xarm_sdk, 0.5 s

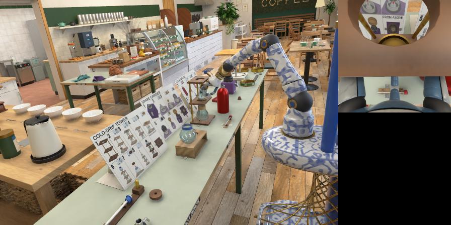R 644 -263 1019, 67 -1 -74, -38 -86 -33, 46, tips 0 -39 146, 31 17 146, -16 9 145. Base. Camera 84 1285 1535, 46 -81 -36, -89 -45 -12
arm.set_servo_cartesian([644.4, -262.8, 1019.4, -155.9, -36.0, -38.6])
arm.set_gripper_position(273)
arm.move_thumb(0.0, -38.7, 146.1)
arm.move_index(31.1, 17.3, 146.0)
arm.move_middle(-15.7, 9.0, 144.9)
base.move(0.0, 0.0, 0.0)

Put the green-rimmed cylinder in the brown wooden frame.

arm.set_servo_cartesian([643.2, -263.8, 1016.6, -155.8, -36.0, -38.7])
arm.set_gripper_position(182)
arm.move_thumb(0.0, -22.6, 141.3)
arm.move_index(15.8, -0.4, 138.9)
arm.move_middle(-12.4, 6.1, 143.5)
